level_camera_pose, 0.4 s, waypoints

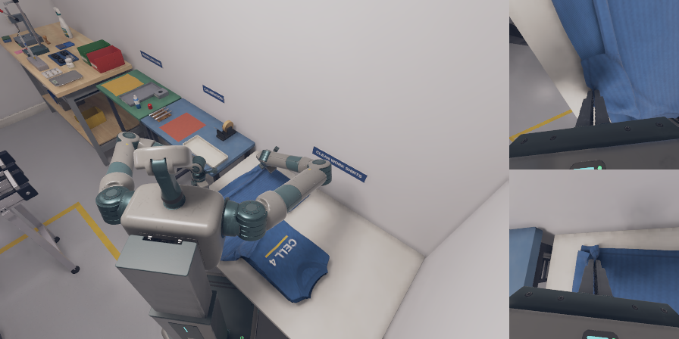R 71 1246 1155, 2 85 53, 65 39 -66, 4. L -288 1255 903, -2 99 -16, 53 -12 -84, 5. Base. Camera 1276, 0 74 67, 100 0 0
R518812539502585553565539434004 L428814476498599484553488416005 B500500500

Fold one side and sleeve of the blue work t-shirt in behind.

R518811539502585553565539434005 L431804473495599484557489418006
